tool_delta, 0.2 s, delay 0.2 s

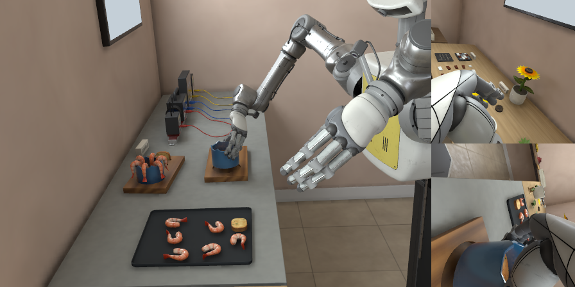R 1 667 1666, -56 81 -15, 24 -1 -97, 99, tips 9 -10 133, 25 105 136, 7 107 135, -11 106 131. L 118 308 723, -70 65 29, 37 -2 93, 104, tips 9 10 133, 25 -112 135, 6 -113 135, -11 -113 131. Camera 756, -3 36 93, 100 7 0

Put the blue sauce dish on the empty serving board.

R502500501500500500485t498525504i498486501m499484499r500494501 L499500500500500500500
